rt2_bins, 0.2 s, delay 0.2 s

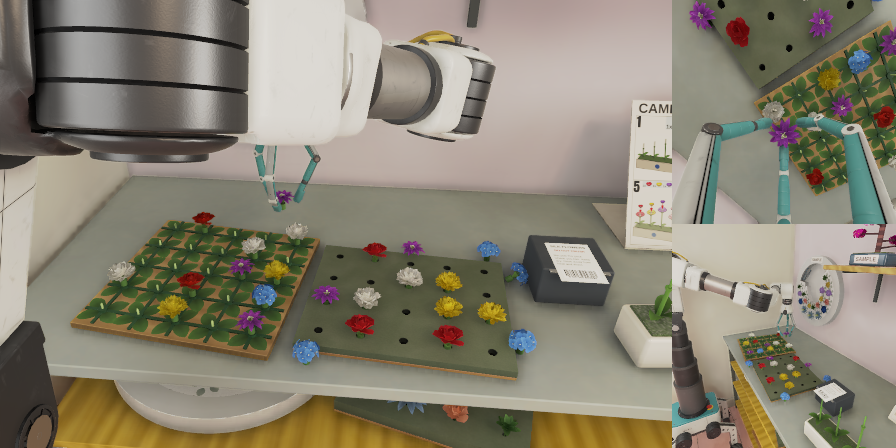R 621 -157 124, 0 0 -100, -38 93 0, 42, tips 0 -27 200, 24 14 199, -24 14 199. Base. Camera -249 -329 604, 85 7 -52, 9 -100 1

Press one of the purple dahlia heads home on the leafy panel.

0 134 151 128 128 127 126 194 128 128 128 128 128 128 128 128 128 128 128 128
